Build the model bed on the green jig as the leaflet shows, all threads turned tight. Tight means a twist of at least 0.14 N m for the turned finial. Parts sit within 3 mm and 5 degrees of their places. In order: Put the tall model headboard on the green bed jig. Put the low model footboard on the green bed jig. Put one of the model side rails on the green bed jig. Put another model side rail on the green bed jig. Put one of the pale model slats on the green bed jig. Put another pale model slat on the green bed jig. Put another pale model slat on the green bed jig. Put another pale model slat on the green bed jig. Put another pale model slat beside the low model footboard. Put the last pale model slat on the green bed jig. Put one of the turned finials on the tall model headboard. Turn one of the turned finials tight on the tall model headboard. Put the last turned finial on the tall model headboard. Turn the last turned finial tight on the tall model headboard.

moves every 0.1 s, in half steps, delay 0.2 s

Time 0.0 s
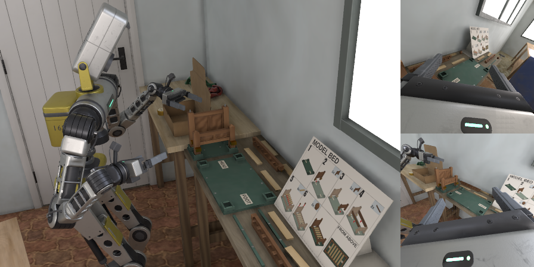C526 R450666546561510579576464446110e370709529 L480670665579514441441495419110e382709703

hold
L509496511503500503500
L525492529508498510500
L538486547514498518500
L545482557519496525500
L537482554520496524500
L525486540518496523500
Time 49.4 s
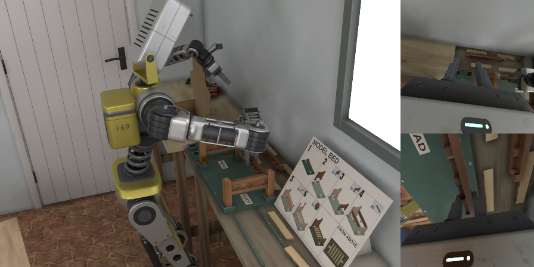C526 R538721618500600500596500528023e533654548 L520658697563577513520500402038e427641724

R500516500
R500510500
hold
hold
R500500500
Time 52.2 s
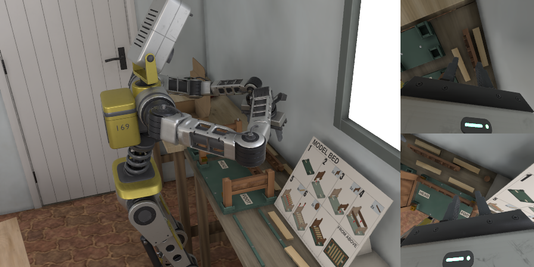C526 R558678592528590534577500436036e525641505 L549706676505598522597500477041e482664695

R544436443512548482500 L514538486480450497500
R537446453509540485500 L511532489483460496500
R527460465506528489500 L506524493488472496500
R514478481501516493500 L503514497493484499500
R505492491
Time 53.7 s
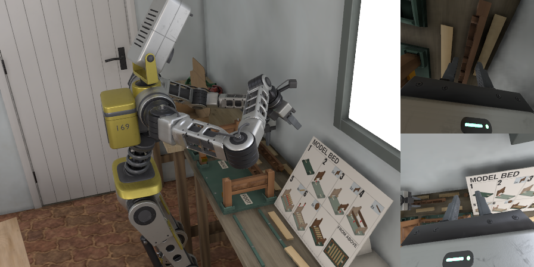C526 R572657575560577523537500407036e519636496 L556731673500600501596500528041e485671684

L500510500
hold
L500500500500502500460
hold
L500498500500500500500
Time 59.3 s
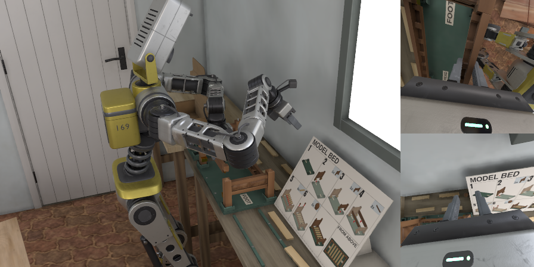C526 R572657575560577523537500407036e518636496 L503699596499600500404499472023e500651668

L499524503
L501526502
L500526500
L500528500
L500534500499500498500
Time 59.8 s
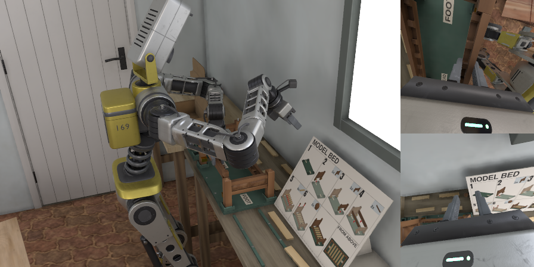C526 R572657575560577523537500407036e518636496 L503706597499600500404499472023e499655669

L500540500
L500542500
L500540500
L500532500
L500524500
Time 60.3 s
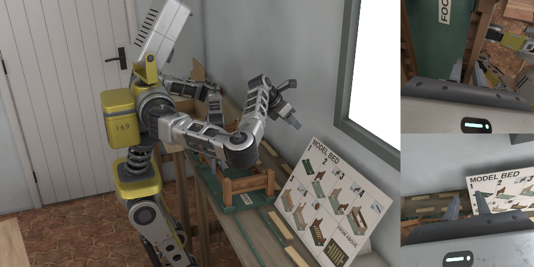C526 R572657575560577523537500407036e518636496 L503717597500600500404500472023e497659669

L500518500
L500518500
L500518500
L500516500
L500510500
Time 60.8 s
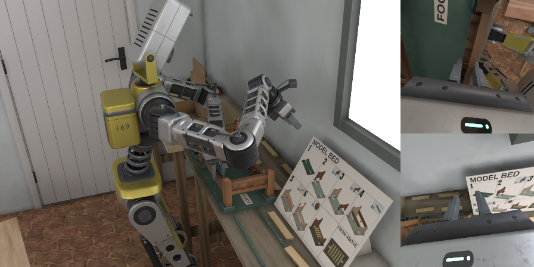C526 R572657575560577523537500407036e518636496 L503723597500600500404500472023e496662669

hold
hold
L500500500
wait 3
L500500500500500500513
hold
hold
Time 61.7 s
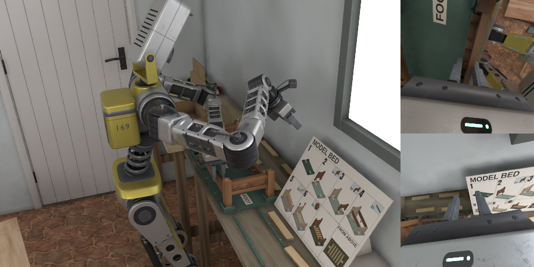C526 R572657575560577523537500407036e518636496 L503724597500600500404500472023e496663668

hold
L500492500
L500472500
L503456503500498500500
L508454510497494499500
L520456524493488499494
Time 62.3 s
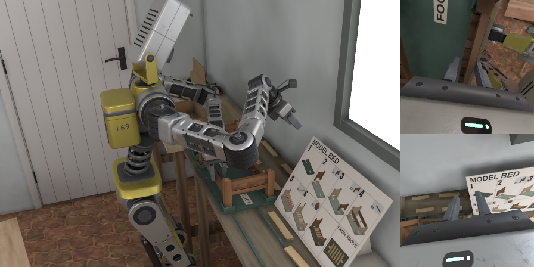C526 R572657575560577523537500407036e518636496 L503722597500600500404500472036e497662669

L538454545488478496500
L551452562484470493489
L557452572484466491500
L559454577484466491494
L561456581483468490500
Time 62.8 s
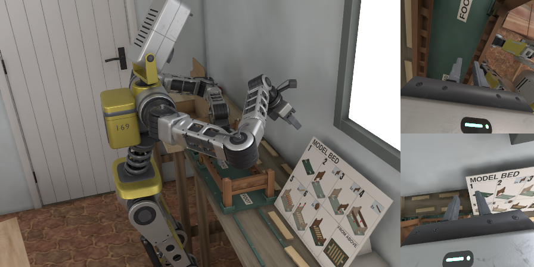C526 R572657575560577523537500407036e518636496 L511709606504600492409500458025e494656681

L561458583485468489494
L560462586487466488500
L557470589488464486495
L557478593487464484500
L556484596486462482500
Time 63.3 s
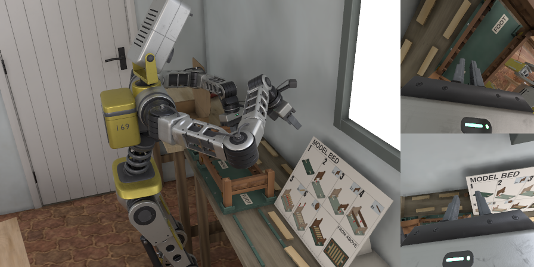C526 R572657575560577523537500407036e518636496 L527697628518596480427500432013e482652701

L557490598487458479500
L559496597489456478493
L563500598490454476500
L563508598492452475500
L562524596494454474500
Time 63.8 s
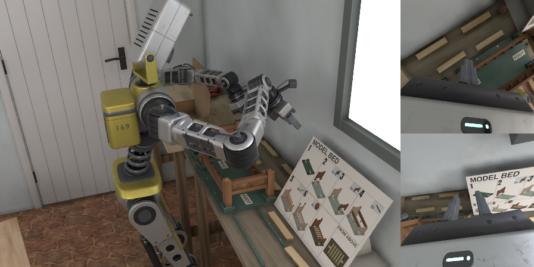C526 R572657575560577523537500407036e518636496 L543693653542589480457500410000e467652713

L556544585497458475500
L545568570498464479500
L536584552500472483500
L523596532500482489500e500542483
L511594517501490493500e501538482
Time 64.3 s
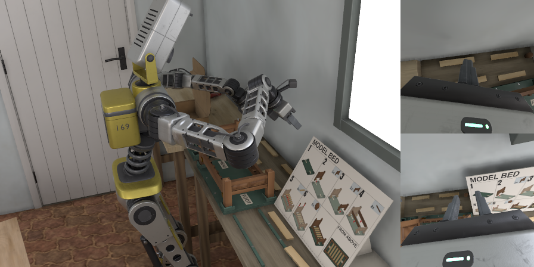C526 R572657575560577523537500407036e518636496 L558702677565576497496500400000e460659714

L505576507
L501550502
L499522498
L499506498
hold
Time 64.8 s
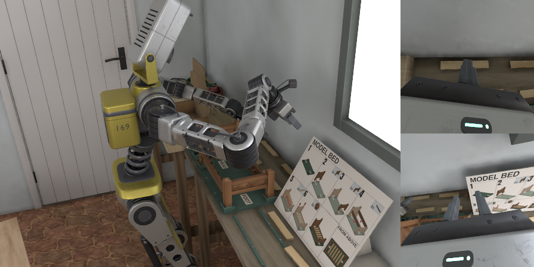C526 R572657575560577523537500407036e519636496 L562723683569572504505500400000e460668710

L500500500500498500500
hold
hold
L511518500
L520536503
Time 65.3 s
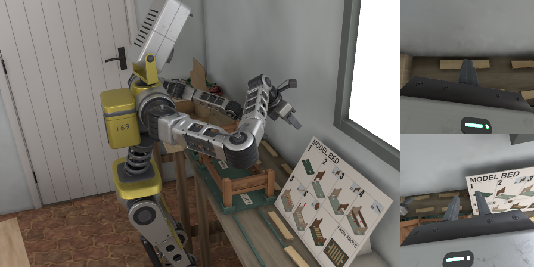C526 R572657575560577523537500407036e519636496 L562724682569572504506500400000e460668710

L520548503
L516546502
L509538501
L502526499
L496514500
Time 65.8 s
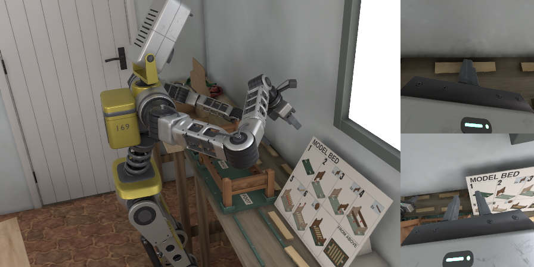C526 R572657575560577523537500407036e519636496 L566733683569572504506500400000e463672705

L490506497
L478506494
L468506491
L464506491
L467506492
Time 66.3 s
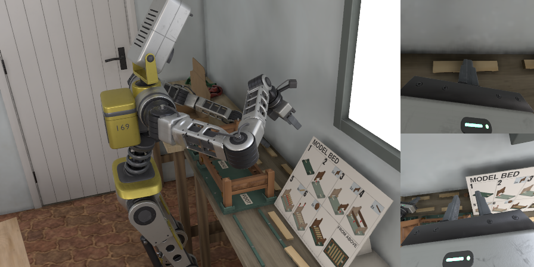C526 R572657575560577523537500407036e519636496 L564735682570571504506500400000e462674705

L474506493
L481500495499500503512
L488482496e494484513
L493458499499504503500e499470520
L485436500500514506500
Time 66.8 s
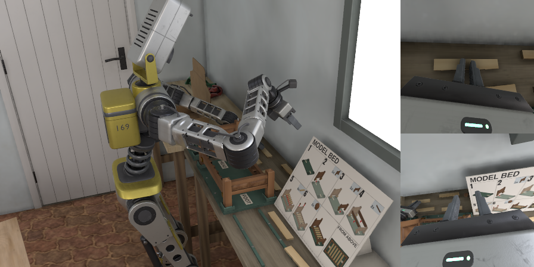C526 R572657575560577523537500407036e519636496 L557735680569572504506500400012e457675707

L467426498500526515500
L456416498502536521500
L452412493503542525507
L452420487504544526500
L457432483506544526505
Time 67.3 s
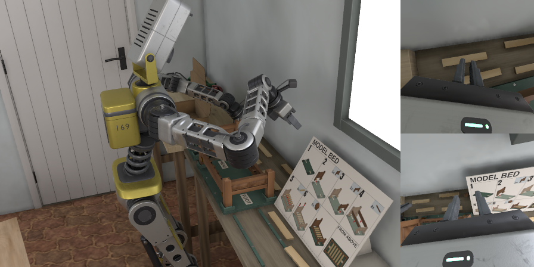C526 R572657575560577523537500407036e519636496 L550716680560579491485501401012e454661715

L469454482506540521500
L482474481506532515505
L491490484505524513500
L497494486504520511503
L500498489506518509500
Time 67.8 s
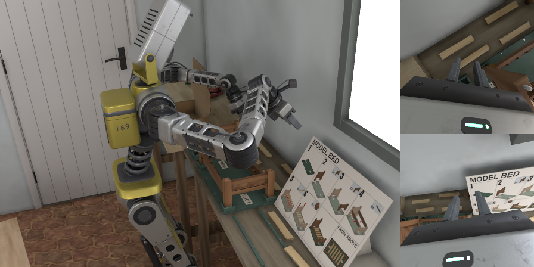C526 R572657575560577523537500407036e518636496 L541704676540589480454500411029e454650719

L503502492505516507503
L505506496506516509500
L510510498508522510503
L519520503512532513500
L529530508516540517500
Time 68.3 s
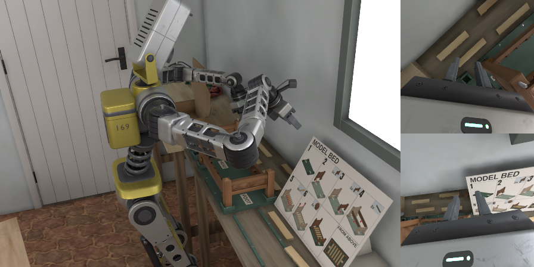C526 R572657575560577523537500407036e519636496 L542704674528594478438500421038e460650716

L534540510520544518500
L534548514523546514500
L530554516522546513500
L526556516522544511500
L517552510518536508500
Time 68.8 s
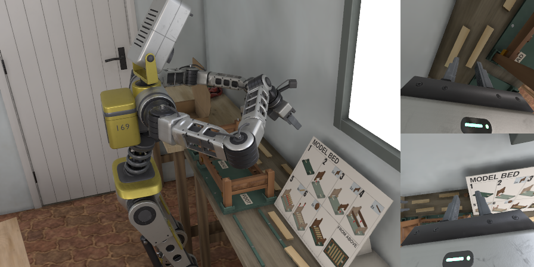C526 R572657575560577523537500407036e519636496 L550714676507599488413500451038e476651706

L507540506515524505500
L501522504509512501500
hold
L500500500
hold
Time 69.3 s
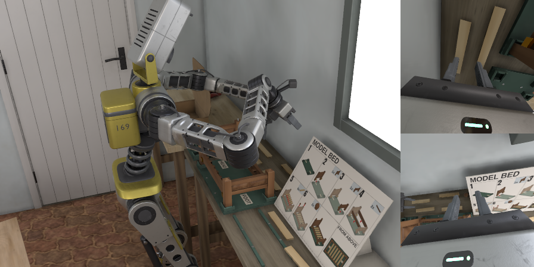C526 R572657575560577523537500407036e519636496 L553724678500600500404500473038e485654697

L502502499500500500504
L509518501
L518534501
L520550503
L516556502
L507550501
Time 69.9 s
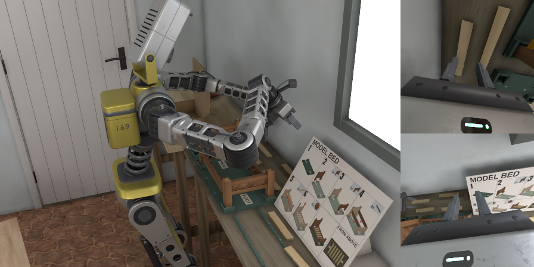C526 R572657575560577523537500407036e519636496 L555728678500600500404500473042e486656694

L503538501499500498500
L500520500
L500508500
L500500500
L500500500500500500460
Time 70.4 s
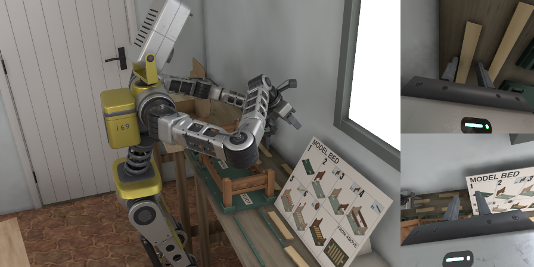C526 R572657575560577523537500407036e519636496 L557739679500600500404500473042e489661688

L500498500500500500460
L500500500500500500460
L500500500500500500490
L500498500500500500490
L497486499500500500490
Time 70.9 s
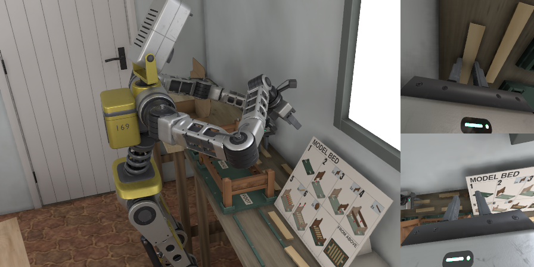C526 R572657575560577523537500407036e519636496 L557739679500600500404500473025e489661688

L495474498
L493472499
L493476499
L496486501
hold
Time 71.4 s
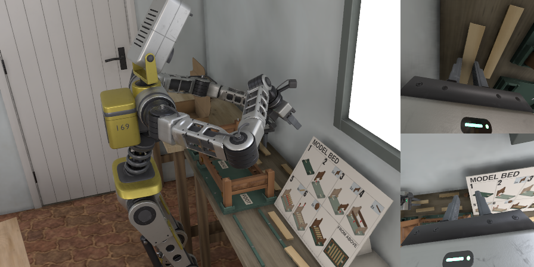C526 R572657575560577523537500407036e519636496 L555734678501600500404500473025e487659691

L500500500
hold
L499496498
L496476491500494500500
L493452481500488500500
L487426473502482499500
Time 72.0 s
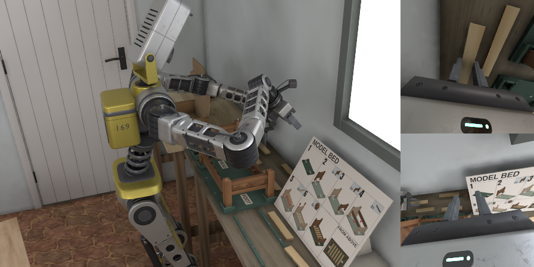C526 R572657575560577523537500407036e519636496 L555733678500600500404500473025e487658692

L487408467502474499500
L488400464502468499500
L488398464504466500500
L487400462504462500500
L487400458504456500500
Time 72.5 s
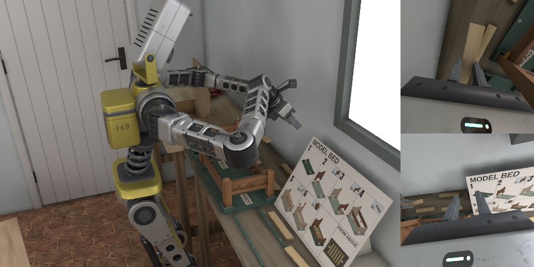C526 R572657575560577523537500407036e519636496 L552712671502600501411502454025e485649698

L484404455504452500500e515448490
L478412451506448500500e513452488
L465428445506446500500
L454450439505446502500
L440482436505446502500e508474488
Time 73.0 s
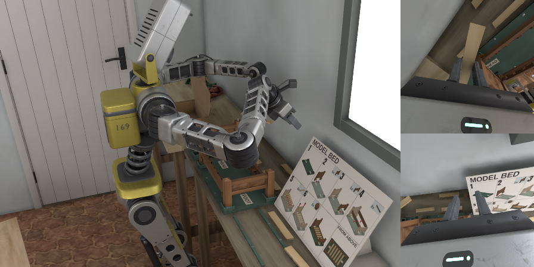C526 R572657575560577523537500407036e519636496 L548686659501600507437506422025e488637696

L430512440505444502500e504484494
L423540449505446502500
L423562460504450505500
L427578473504452505500
L432584482503454503500
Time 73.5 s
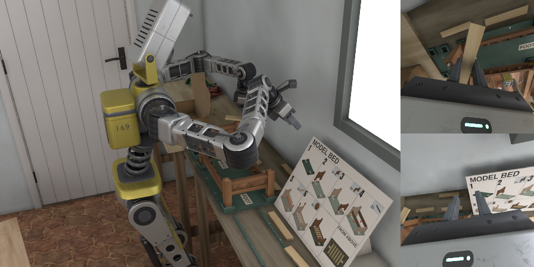C526 R572658575560577523537500407036e519636496 L531684643495599511482510402025e490633694

L439588488503460503500
L447586491501464504500
L464572495501474502500
L480550499500486500500
L491526499
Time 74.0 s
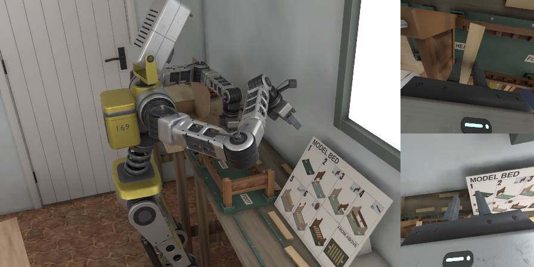C526 R572657575560577523537500407036e519636496 L513706639487599511521514403025e487646696

hold
hold
hold
L501512502
L501524502
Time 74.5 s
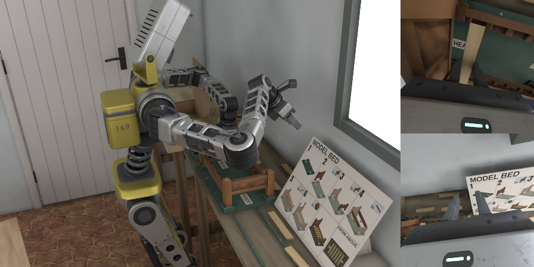C526 R572657575560577523537500407036e519636496 L510713638487599510527514405025e486649697

L501528502501500502500
L503524501
L507514501
L507506501501500497500
L505508502501500493500
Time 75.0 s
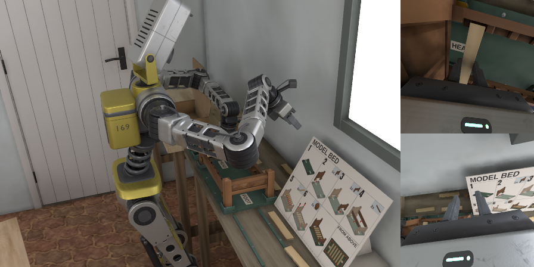C526 R572657575560577523537500407036e519636496 L511719639486598511526514405025e486652696

L500514500504500490500
L498516501504500488500
L497514499504500488500
hold
L498504501
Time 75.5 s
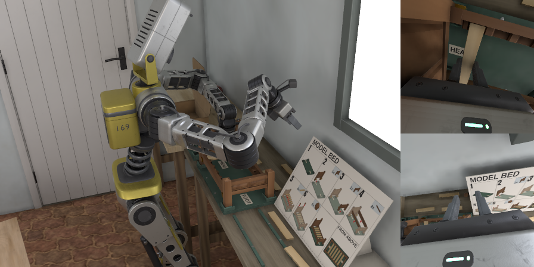C526 R572657575560577523537500407036e519636496 L512722639494599513527514405025e486653696

hold
hold
L500502500501500502510
L500502500501500502508
hold
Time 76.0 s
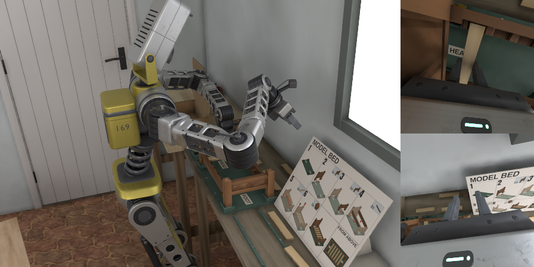C526 R572657575560577523537500407036e519636496 L512722639497599514528514405025e485653696

hold
R496506512500494500500 L500486500
R490520534500486500500 L501464497
R485536558499474503500 L504438499500502496500
R478550578499464503500 L506416500499504487500
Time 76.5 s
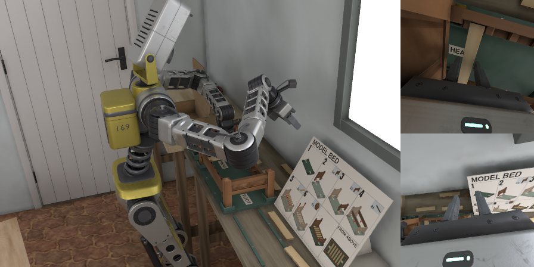C526 R571658576559577525539500408036e519636496 L512720639496599514528515405033e486653696

R476558590499458503500 L516402502501504480500
R473562593499456503500 L526398507502504478500
R474562590497454503503e524520542 L537404517503506475500
R471562589497454503500 L549412532501506471500
R471560589497454503500 L552420548501506471500
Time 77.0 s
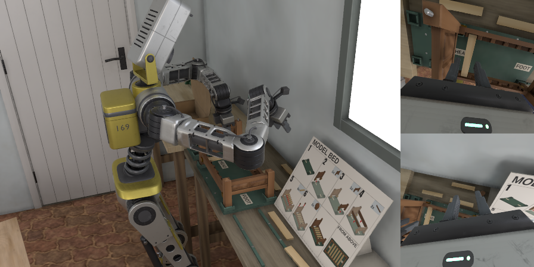C526 R565673599545579542569500428036e525642505 L516696640512598515526511404033e486642699

R471562589497454503500 L546430566502506473500
R472562587496456501500 L538436578502506473500
R472564587498456501500 L534440583501504476500e428476553
R472566585498454501500 L531444587501504476500e424482548
R473564582496454501500 L531444587501504476500e421490545
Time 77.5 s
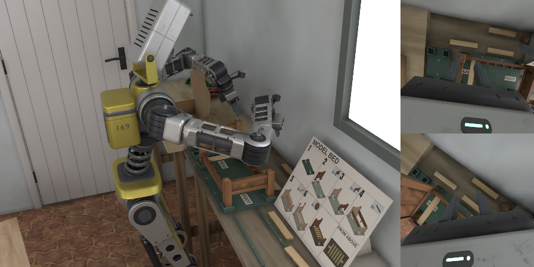C526 R558690623521582554593500463039e531649521 L528676656537592515523506403033e475632709

R473566582496456500500 L531444587500504474500
R472568580497456499500 L534446583500504474500
R474570575497456499500 L531454572502502478500
R477568572497458499500 L524466553501502482500
R481562559497462499500 L515478531500502489500
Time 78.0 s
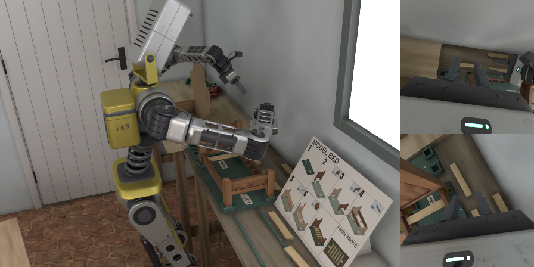C526 R550708645497583555600501504039e532658543 L537661679558581513520501402033e455629720

R486550540497472499500 L505492513500500496500
R493532520499484498500 L501498502
R499514507499494498500
R501504502499498498500
hold
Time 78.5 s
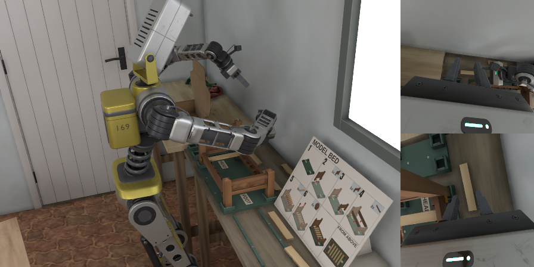C526 R546721657484585551595501530039e527664563 L539657684563577513520500402033e450630722

hold
R499518509
R497538519
R493554520
R495560515
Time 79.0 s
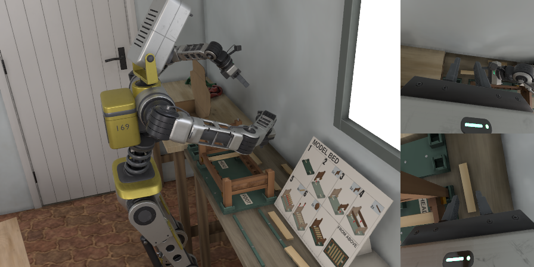C526 R546724658484585550595500530039e526664565 L539657684563577513520500402033e450630722

R499554507
R499540503
R501522502
hold
hold
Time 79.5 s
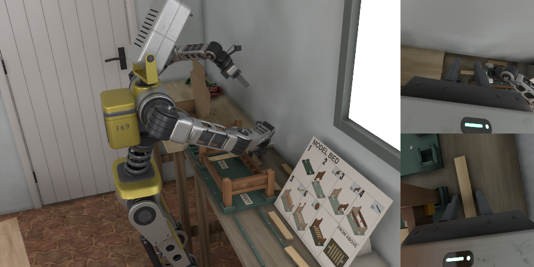C526 R545737661484585550595500530039e520669573 L539657684563577513520500402033e450630722

R500498500500498500461
hold
R500500500500500500500
hold
R500498500
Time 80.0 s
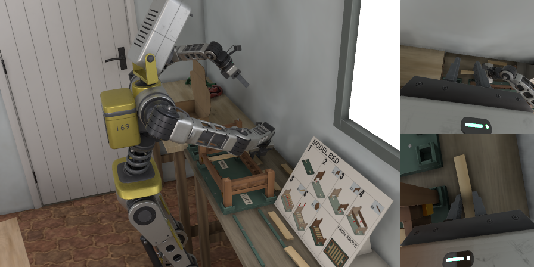C526 R546738661484585550595500531024e520670574 L539657684563577513520500402033e450630722

R500486500
R500474500
R500472500
R500476500
R500486500
hold
